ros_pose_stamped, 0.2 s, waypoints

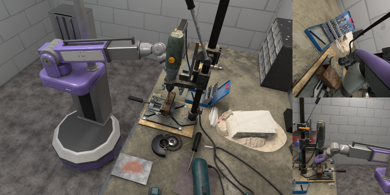R 31 726 979, 43 0 -90, 0 100 0, 82, tips 15 -1 122, 21 96 121, 4 96 123, -12 96 120, -28 96 101. Camera 840 853 1718, -67 -23 -70, -34 94 2
pose: {position: {x: 0.0307, y: 0.7258, z: 0.9794}, orientation: {x: -0.002, y: 0.976, z: -0.001, w: 0.220}}
gripper: {position: 0.0818}
thumb: {thumb_x: 0.0151, thumb_y: -0.0008, thumb_z: 0.1221}
index: {index_x: 0.0210, index_y: 0.0958, index_z: 0.1211}
middle: {middle_x: 0.0036, middle_y: 0.0961, middle_z: 0.1230}
ring: {ring_x: -0.0122, ring_y: 0.0962, ring_z: 0.1198}
little: {little_x: -0.0284, little_y: 0.0958, little_z: 0.1015}

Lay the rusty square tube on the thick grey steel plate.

pose: {position: {x: 0.0388, y: 0.7258, z: 0.9766}, orientation: {x: -0.002, y: 0.972, z: 0.000, w: 0.234}}
gripper: {position: 0.0691}
thumb: {thumb_x: 0.0151, thumb_y: 0.0042, thumb_z: 0.1221}
index: {index_x: 0.0210, index_y: 0.0803, index_z: 0.1231}
middle: {middle_x: 0.0036, middle_y: 0.0911, middle_z: 0.1230}
ring: {ring_x: -0.0122, ring_y: 0.0927, ring_z: 0.1198}
little: {little_x: -0.0279, little_y: 0.0918, little_z: 0.1030}
